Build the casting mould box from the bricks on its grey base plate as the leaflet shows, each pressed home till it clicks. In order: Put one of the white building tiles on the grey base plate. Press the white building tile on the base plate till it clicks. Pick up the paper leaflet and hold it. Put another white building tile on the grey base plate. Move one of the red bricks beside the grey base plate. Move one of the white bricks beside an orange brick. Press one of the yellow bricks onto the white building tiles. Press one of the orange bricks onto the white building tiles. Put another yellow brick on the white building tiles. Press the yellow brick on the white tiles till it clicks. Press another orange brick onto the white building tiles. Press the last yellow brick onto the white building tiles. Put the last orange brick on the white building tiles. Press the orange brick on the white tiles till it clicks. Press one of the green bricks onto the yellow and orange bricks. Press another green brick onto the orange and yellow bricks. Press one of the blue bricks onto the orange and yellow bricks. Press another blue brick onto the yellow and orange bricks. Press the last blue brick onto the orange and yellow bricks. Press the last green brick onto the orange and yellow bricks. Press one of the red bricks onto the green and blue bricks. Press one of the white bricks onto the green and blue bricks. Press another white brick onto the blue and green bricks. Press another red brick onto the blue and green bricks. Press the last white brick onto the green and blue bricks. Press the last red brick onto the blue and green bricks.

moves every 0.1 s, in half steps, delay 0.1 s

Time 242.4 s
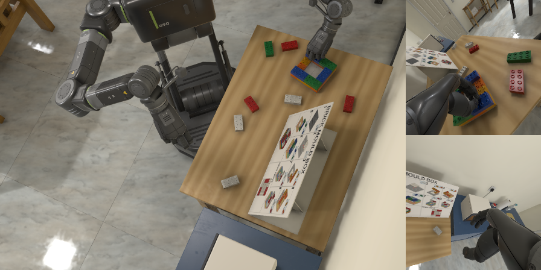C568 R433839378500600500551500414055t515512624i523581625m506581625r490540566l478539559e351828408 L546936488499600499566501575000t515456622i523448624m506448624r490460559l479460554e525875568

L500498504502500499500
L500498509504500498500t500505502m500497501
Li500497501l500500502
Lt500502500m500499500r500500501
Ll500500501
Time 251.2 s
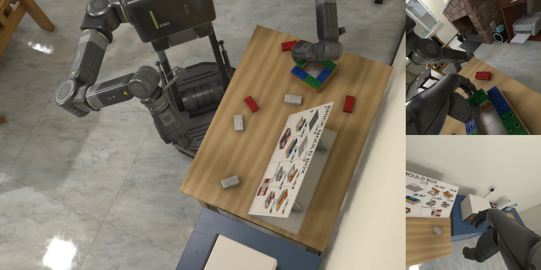C568 R433839378500600500551500414055t515512624i523581625m506581625r490540566l478539559e351828408 L536933483500600500575500434025t515472624i523432625m505432625r490457556l478458551e548864536

L499502498510502493500
L500504496519504485500e494530467
L498508496516504487500
L497510499e501504484
L496508500e504496491
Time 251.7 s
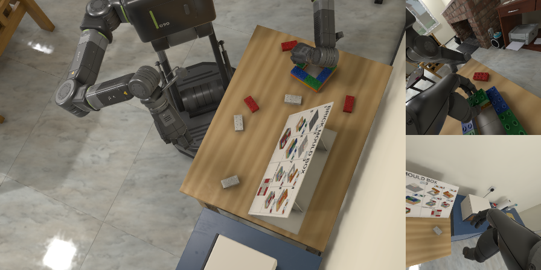C568 R433839377500600500551500414055t515512624i523581625m506581625r490540566l478539559e351828408 L536935483507599510574502433025t515472624i523432625m505432625r490457556l478458551e547868531

L495502496500500500500e504494491
L494500497e503494494
Le503492494
hold
L497500499
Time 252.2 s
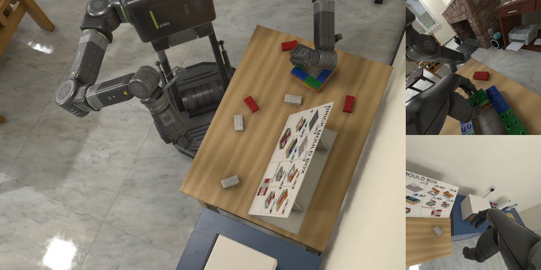C568 R433839378500600500551500414055t515512624i523581625m506581625r490540566l478539559e351828408 L536935482507599510574502433025t515472624i523432625m505432625r490457556l478458551e548867530

L498502501496500505500
L501504502492500506500
L503506505490500507500
L503506505490500507500
L500504504494500505500
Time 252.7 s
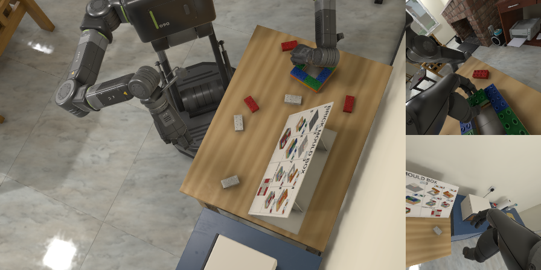C568 R433839378500600500551500414055t515512624i523581625m506581625r490540566l478539559e351828408 L536937482502600504574501433025t515472624i523432625m505432625r490457556l478458551e549865532

L499500503
hold
hold
L498504501
L499512503
hold
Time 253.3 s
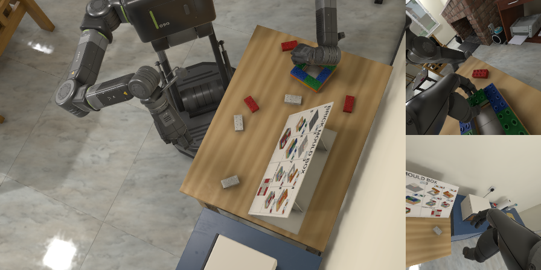C568 R433839378500600500551500414055t515512624i523581625m506581625r490540566l478539559e351828408 L536938483501600503574501433025t515472624i523432625m505432625r490457556l478458551e549865532

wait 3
L498498501
L496500502
L496502502
L496508502
L496516502
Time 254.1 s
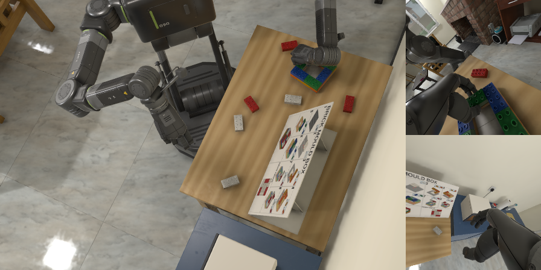C568 R433839378500600500551500414055t515512624i523581625m506581625r490540566l478539559e351828408 L536939483501600503574501433025t514472624i523432625m505432625r490457556l478458551e549865532

L496520502
L498526501t504466486
L498528501
L498528501
hold
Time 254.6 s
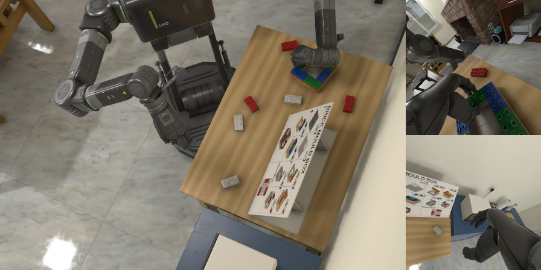C568 R432839378500600500551500414055t515512624i523581625m506581625r490540566l478539559e351828408 L536940483501600503574501433025t515473624i523432625m505433624r490457556l478458551e548866532

L498524501
L498514501
L498504501
L498502501
hold
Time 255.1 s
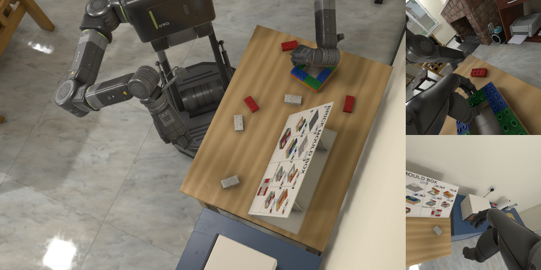C568 R433839378500600500551500414055t515512624i523581625m506581625r490540566l478539559e351828408 L536940483501600503574501432025t515473624i523432625m505433624r490457556l478458551e548866532

L498504501500500500500
hold
hold
L498502501496498502500t502482495i499509498m500509497
L500500500494494501500t499500500i500501500m500501500
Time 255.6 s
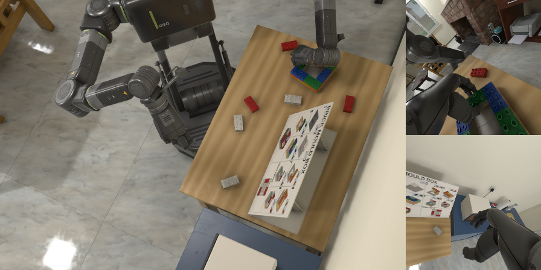C568 R433839378500600500551500414055t515512624i523581625m506581625r490540566l478539559e351828408 L536940483500600502574501433026t515473624i523432625m505433625r490457556l478458551e548866532

Lt500501500i500499500m500499500
Lt500501500i500498500m500499500
L497500499t501501500i500498500m500498500
Lt501502500i500497500m500498500
Lt501510500i500492500m500491500r500502503l500501503
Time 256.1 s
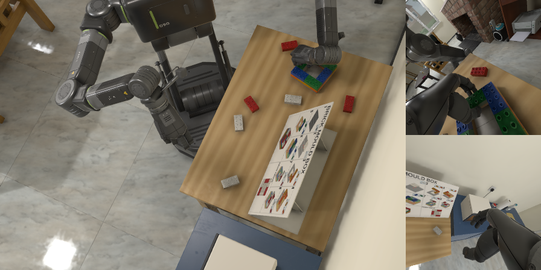C568 R433839378500600500551500414055t515512624i523581625m506581625r490540566l478539559e351828408 L536941483500600500575500434032t515476624i523429625m505430625r490457556l478458551e549864533

L496492502t500512500i500488500m501488500r500503504
L496476502i500492500m501492500r500502506l501502506
L491458496500496500500
L458456479500474500500t500501500l500500503
L419466457500450500500r500500502l500500502
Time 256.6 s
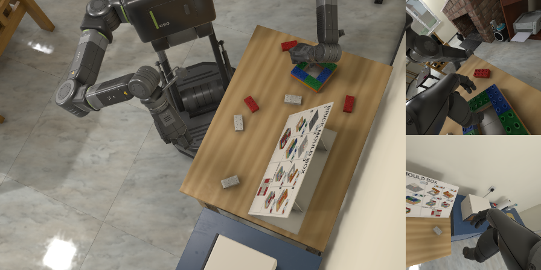C568 R433839378500600500551500414055t515512624i523581625m506581625r490540566l478539559e351828408 L533934481500600500580500440054t515488624i523419625m506419625r490460563l478460557e550861534

L394480444500436500500r500500502
L384490436500430500500r500500502
L378496435500426500500r500500502l501500501
L379498432498424501500
L384498429498426501500
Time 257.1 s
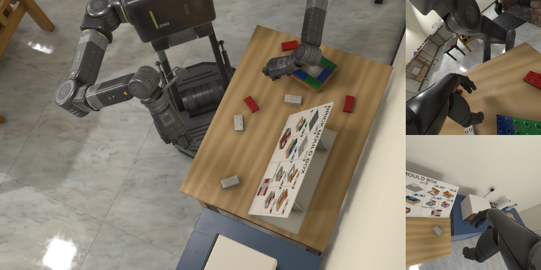C568 R433839378500600500551500414055t515512624i523581625m506581625r490540566l478539559e351828408 L505932465501600501600499496054t515488624i523419625m506419625r490460566l479461559e546870533

L390500422498426501500
L398506413498428501500
L413514415496434502500
L442526440496456502500
L474532475
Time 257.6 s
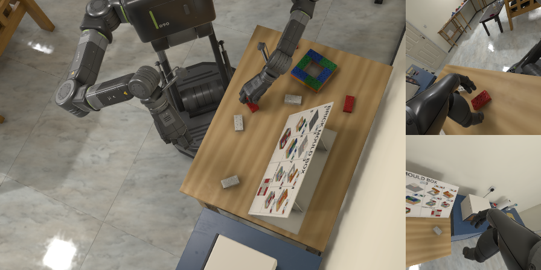C568 R433839378500600500551500414055t515512624i523581625m506581625r490540566l478539559e351828408 L483935445500600501587500550054t515488624i523419625m506419625r490460566l479461559e537888525

L494524497
L498510501499498498500
L500500500
hold
hold
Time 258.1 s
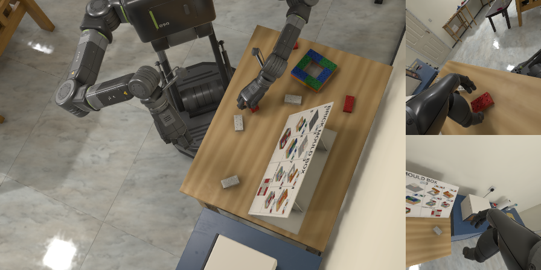C568 R433839378500600500551500414055t515512624i523581625m506581625r490540566l478539559e351828408 L482938444500600500586500552054t515488624i523419625m506419625r490460566l479461559e535890525

L498518501t500494500i500506500m500505500
L498538501498500501500t500488500i500511500m500511500
L498540501t500488500i500512500m500512500
L498528501t500489500i500512500m500512500
L498514501t500490500i500510500m500510500
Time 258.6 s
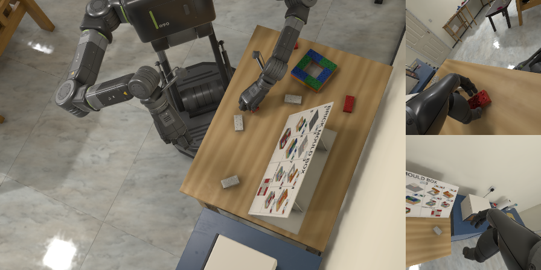C568 R433839378500600500551500414055t515512624i523581625m506581625r490540566l478539559e351828408 L482945444500600500586501551029t515476624i523432625m506432625r490460566l479461559e534892526

Lt500501500i501500500m501500500
Lt502487496i499504498m500504497r500500499l500500499
Lt503473490i498511496m499511495r500500497l500500497
Lt504465485i498517494m499516493
L500498500t504467487r500500497l501500497
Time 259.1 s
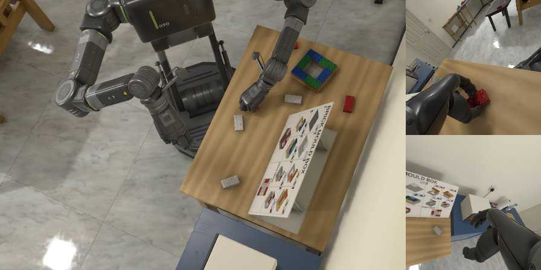C568 R433839378500600500551500414055t515512624i523581625m506581625r490540566l478539559e351828408 L482946444500600499586500551026t515473624i524433625m506433625r490460563l479461557e533892526

Lt504466487i498519494m499518493r500500497
L498494501m499518493l500500498
L498476501t504466486i497518494r500500497l500500498
L501454502
L508432503500492500500r500499497l500499498
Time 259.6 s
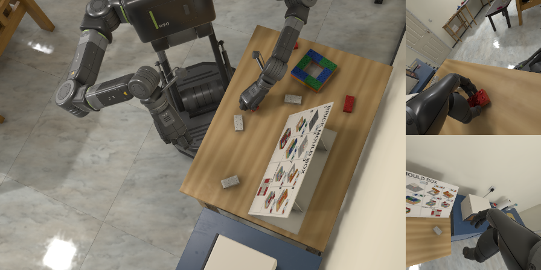C568 R433839378500600500551500414055t515512624i523581625m506581625r490540566l478539559e351828408 L482942444500600499586500552025t515474624i523433625m506433625r490460559l479460554e535891525

L522422507500482500500
L557442513500452500500
L591470523503424501500r500499499l500499499e529434586
L610490529503410501500e516436600
L612496530500406500500e495456595
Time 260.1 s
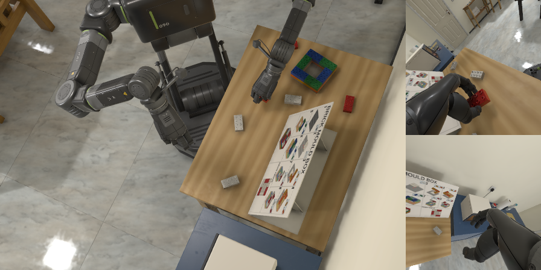C568 R433839378500600500551500414055t515512624i523581625m506581625r490540566l478539559e351828408 L499930449499600500553500585025t515474624i523433625m506433625r490459557l478459552e541877540

L613498527499406498500r499499499l500499499e470490590
L614500524499406498500e447526580
L615500526502406499500e433550562
L619500529502402499500
L616502528504404498500
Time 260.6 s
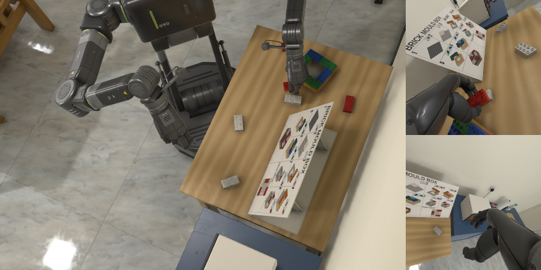C568 R433839378500600500551500414055t515512624i523581625m506581625r490540566l478539559e351828408 L528930456499600499473500596025t515474624i523433625m506433625r490458556l478458551e529882558

L613504527503406496500
L590508521501424497500
L562512515502446499500
L531510507502472499500
hold
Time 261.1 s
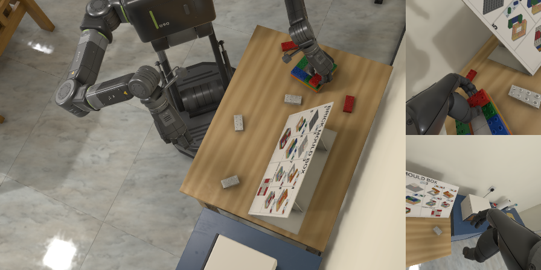C568 R433839378500600500551500414055t515512624i523581625m506581625r490540566l478539559e351828408 L548932461499600499425500566025t515474624i523433625m506433625r490458556l478458551e520893555

L498500501
hold
hold
L500500500499502498500
L502500499496504497500
L502502499
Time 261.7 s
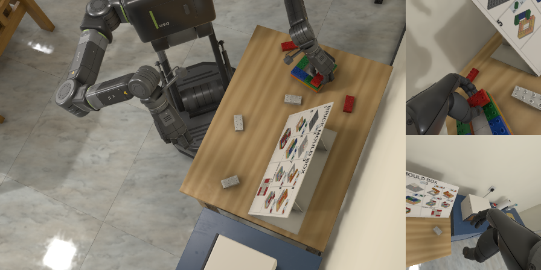C568 R433839378500600500551500414055t515512624i523581625m506581625r490540566l478539559e351828408 L549932461500600499425501566025t515474624i523433625m506433625r490458556l478458551e519893556

L499504498497502499500
L497508499
L497508499
hold
hold
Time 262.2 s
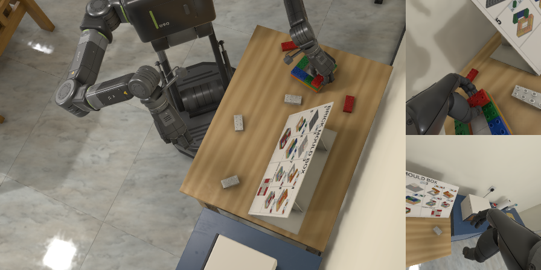C568 R433839378500600500551500414055t515512624i523581625m506581625r490540566l478539559e351828408 L549934461501600497426502567025t515474624i523433625m506434625r490458556l478458551e518894556

hold
L497510499
L497516499
L498522501
L498526501t503466486m500516493r500499499
L498530501
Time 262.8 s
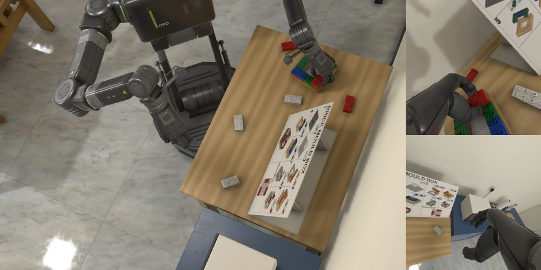C568 R432839378500600500551500414055t515512624i523581625m506581625r490540566l478539559e351828408 L549935461502600497426503567025t515474624i523434625m506434624r490458556l478458551e518894556

L498532501
hold
hold
L496516502
L496506502
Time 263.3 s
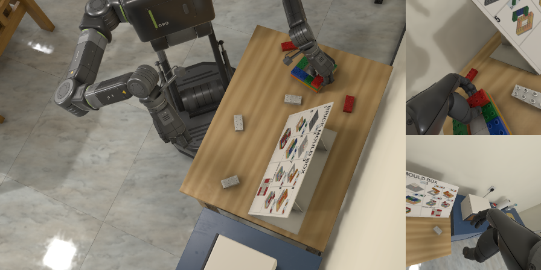C568 R432839378500600500551500414055t515512624i523581625m506581625r490540566l478539559e351828408 L549935461502600496426504567025t515474624i523434625m507434624r490457556l478458551e517895556

L496504502
hold
hold
hold
L497504499504498503500t502482495i499509498m499508497
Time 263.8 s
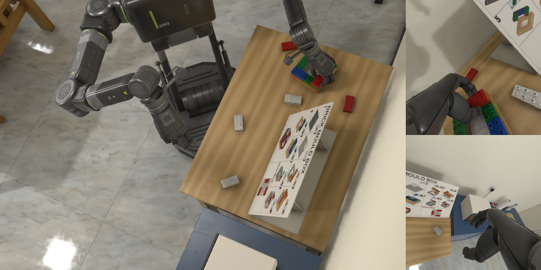C568 R433839378500600500551500414055t515512624i523581625m506581625r490540566l478539559e351828408 L549935461501600497426503567025t515474624i523434625m507434624r490457556l478458551e517894556

L499502498505496502500t500501500i500501500m500501500
L499500498505498502500i500499500m500499500
Lt500501500i500498500m500499500
L498500501t500501500i500498500m500498500
Lt500502500i500497500m500497500
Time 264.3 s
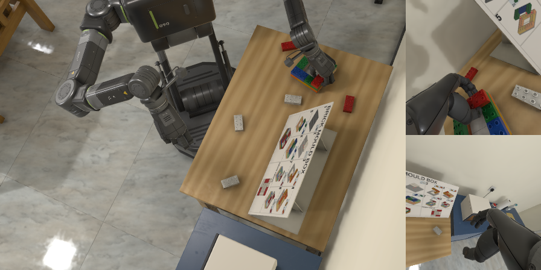C568 R433839378500600500551500414055t515512624i523581625m506581625r490540566l478539559e351828408 L549935460500600500425500566030t515477624i523432625m507432624r490457556l478458551e519895555

Lt500508500i500492500m500491500r500502504l500502503
L497494499t500511500i500488500m500488501r500501503l500501503
L497476499t500508500r500502506l500501503e512490501
L493460495r500500504l501502504
L462458475500504500500r500500503
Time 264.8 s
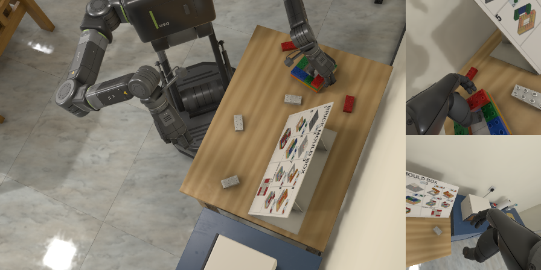C568 R433839378500600500551500414055t515512624i523581625m506581625r490540566l478539559e351828408 L549933461500600500425500566053t515487624i523420625m507420625r490459561l478459554e520893555

L428466452500508500500r500500502l501501503
L404478437500512500500r500500502
L397492432500512500500r500500502l500500502
L394498431500512500500r500500502
L394498431500512500500
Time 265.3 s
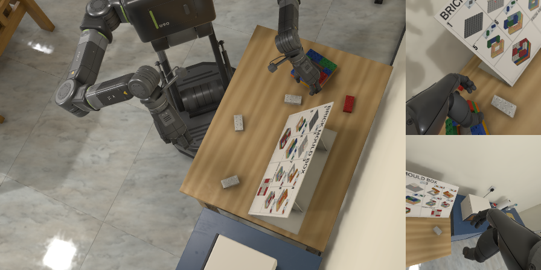C568 R433839378500600500551500414055t515512624i523581625m506581625r490540566l478539559e351828408 L529927447500600500430500572054t515488624i523419625m507419625r490459564l478461558e520901538

L394496431500514500500r500501501
L394498431500514500500l501500501
L399498426500512500500
L405498421498512501500
L412498413498512501500e457514400
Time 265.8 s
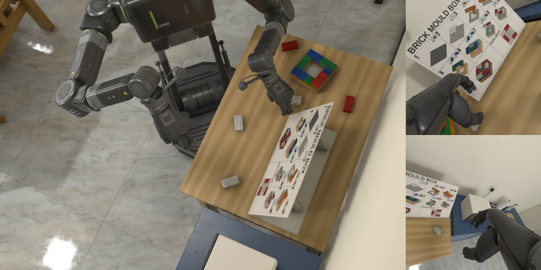C568 R433839378500600500551500414055t515512624i523581625m506581625r490540566l478539559e351828408 L503927428500600500439500579054t515488624i523419625m507419625r490460566l479461560e510910514

L420498406500514500500
L424498402500514500500
L426498401499512503500
L427498403498512501500
L426496401498512501500e474466403
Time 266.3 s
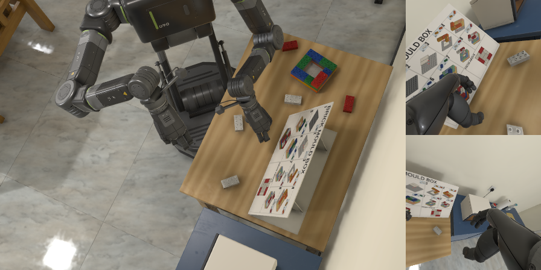C568 R433839377500600500551500414055t515512624i523581625m506581625r490540566l478539559e351828408 L483927402500600501448499585054t515488624i523419625m507419625r490460566l479461560e498910488

L426498401498512501500e494448402
L431498401498512501500e479448407
L430500401498512501500e452454417
L431506405498512501500
L446526427498510501500
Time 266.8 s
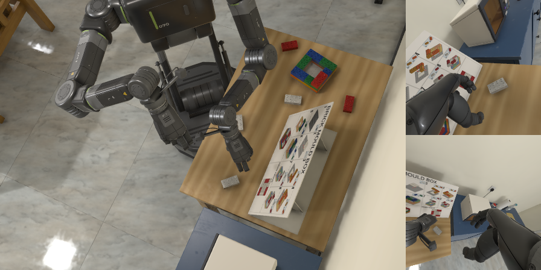C568 R433840377500600500551500414055t515512624i523581625m506581625r490540566l478539559e351828408 L465927376501600501458499591054t515488624i523419625m507419625r490460566l479461560e489897464

L464548453498506501500
L484554479
L497544495
L504526503
hold
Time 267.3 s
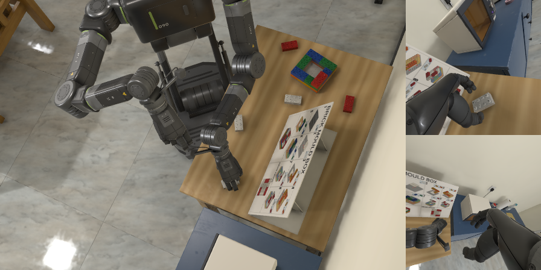C568 R433839377500600500551500414055t515512624i523581625m506581625r490540566l478539559e351828408 L459938367501600501461500592054t515488624i523419625m507419625r490460566l479461560e483896461

hold
hold
hold
L502498504
L503498505
hold
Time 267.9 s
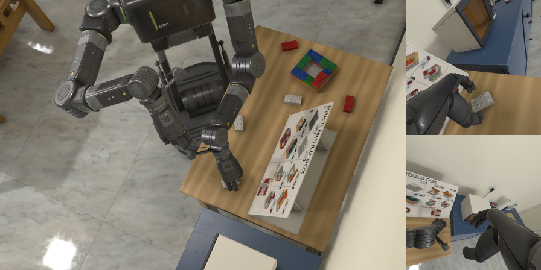C568 R433839377500600500551500414055t515512624i523581625m506581625r490540566l478539559e351828408 L459938367500600500461500592054t515488624i523419625m507419625r490460566l479461560e483896462

hold
hold
L502518499500510500500t500494500i500505500m500506500
L502538495499518503500t500488500i500511500m500511500
L503542496t500488500i501512500m500512500
L502528499498506501500t500490500i500511500m500512500
